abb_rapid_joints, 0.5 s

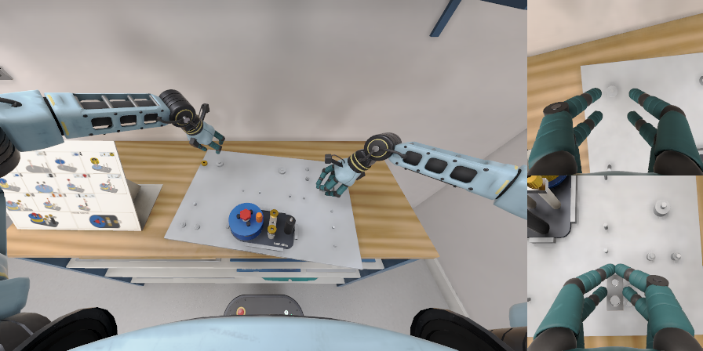R joints 84 63 -99 102 -77 58 -139, 480 -209 77, 7 42 -91, 99 -15 1, 0, tips 19 -6 130, 19 7 131, -19 18 131, -19 -19 131. L joints 111 38 -124 89 -88 48 -55, 616 189 144, 41 -11 -91, -26 -96 0, 35, tips 18 26 131, 19 -26 131, -19 -26 131, -19 26 131. Torso joints 748. Base. Head 0 52. Camera 131 -1 581, 62 0 -78, 0 -100 0
T_ROB_R: MoveAbsJ [83.7,63.1,-99.3,101.9,-77.0,57.8,-139.4], vmax, fine, tool0;
T_ROB_R: g_MoveTo 0.0;
T_ROB_R: Set_thumb [18.7,-6.2,130.5];
T_ROB_R: Set_index [18.6,6.8,130.5];
T_ROB_R: Set_middle [-18.6,18.0,130.8];
T_ROB_R: Set_ring [-18.6,-18.7,131.1];
T_ROB_L: MoveAbsJ [110.6,38.3,-124.4,88.7,-87.7,48.4,-54.9], vmax, fine, tool0;
T_ROB_L: g_MoveTo 35.3;
T_ROB_L: Set_thumb [18.5,25.8,130.9];
T_ROB_L: Set_index [18.6,-25.7,130.9];
T_ROB_L: Set_middle [-18.6,-25.8,131.1];
T_ROB_L: Set_ring [-18.6,25.8,131.1];
Set_torso [747.5];
Set_base [0.0,0.0,0.0];
Set_head [0.1,51.5];

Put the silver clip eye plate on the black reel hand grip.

T_ROB_R: MoveAbsJ [90.3,65.2,-100.9,130.3,-89.1,55.8,-109.3], vmax, fine, tool0;
T_ROB_R: Set_thumb [18.7,-4.3,129.7];
T_ROB_R: Set_index [18.6,3.3,129.0];
T_ROB_R: Set_middle [-18.6,13.5,130.1];
T_ROB_R: Set_ring [-18.6,-13.4,129.1];
T_ROB_L: MoveAbsJ [110.6,38.2,-124.4,88.6,-87.6,48.4,-55.0], vmax, fine, tool0;
T_ROB_L: Set_thumb [18.5,25.7,130.9];
T_ROB_L: Set_index [18.6,-25.5,130.9];
T_ROB_L: Set_middle [-18.6,-26.2,130.9];
T_ROB_L: Set_ring [-18.6,26.5,130.9];
